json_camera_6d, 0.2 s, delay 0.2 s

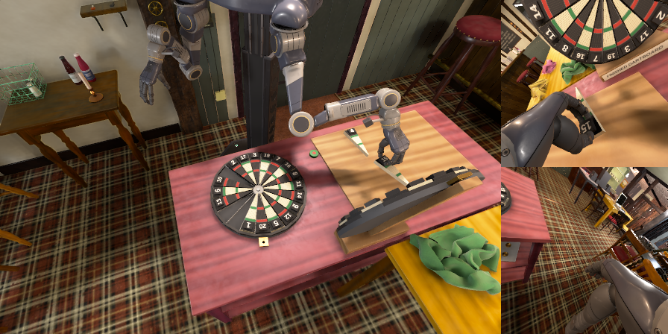R -402 -320 1100, 3 58 82, -50 72 -49, 96, tips 15 -12 123, 21 106 124, 4 106 125, -13 107 122, -28 104 102. L 520 -31 965, 3 58 82, -50 -70 51, 21, tips 15 -28 124, 24 -63 125, 6 -64 125, -10 -43 56, -22 -41 51. Base. Camera 887, -3 -58 -82
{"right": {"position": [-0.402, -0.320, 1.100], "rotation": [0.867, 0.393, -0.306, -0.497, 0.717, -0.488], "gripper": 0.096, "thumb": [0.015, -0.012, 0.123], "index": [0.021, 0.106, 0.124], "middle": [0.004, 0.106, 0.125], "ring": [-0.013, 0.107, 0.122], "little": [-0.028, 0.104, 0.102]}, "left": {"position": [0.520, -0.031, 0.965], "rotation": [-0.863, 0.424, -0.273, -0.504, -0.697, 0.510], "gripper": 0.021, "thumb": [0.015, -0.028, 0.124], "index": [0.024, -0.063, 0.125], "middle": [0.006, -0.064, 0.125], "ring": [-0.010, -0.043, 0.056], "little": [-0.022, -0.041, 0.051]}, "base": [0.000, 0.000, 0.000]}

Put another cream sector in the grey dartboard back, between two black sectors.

{"right": {"position": [-0.403, -0.321, 1.100], "rotation": [0.867, 0.392, -0.306, -0.497, 0.718, -0.488], "gripper": 0.096, "thumb": [0.015, -0.012, 0.123], "index": [0.021, 0.106, 0.124], "middle": [0.004, 0.106, 0.125], "ring": [-0.013, 0.107, 0.122], "little": [-0.028, 0.104, 0.102]}, "left": {"position": [0.416, 0.016, 0.935], "rotation": [-0.757, 0.542, -0.364, -0.653, -0.612, 0.447], "gripper": 0.006, "thumb": [0.017, -0.049, 0.117], "index": [0.022, -0.052, 0.121], "middle": [0.005, -0.054, 0.121], "ring": [-0.010, -0.044, 0.056], "little": [-0.021, -0.041, 0.051]}, "base": [0.000, 0.000, 0.000]}
